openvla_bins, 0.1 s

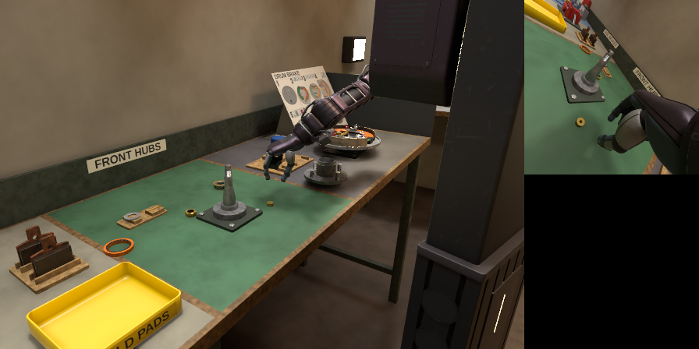R 35 6 948, -15 92 35, -99 -13 -10, 16, tips 13 20 105, 13 59 106, 6 37 62, -8 34 56, -18 32 50. Base. Camera 412, 0 -93 -36

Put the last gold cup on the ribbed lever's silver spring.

127 133 125 129 125 120 49 128 128 128 128 128 128 128 128 128 128 128 128 128 128 128 128 128 128
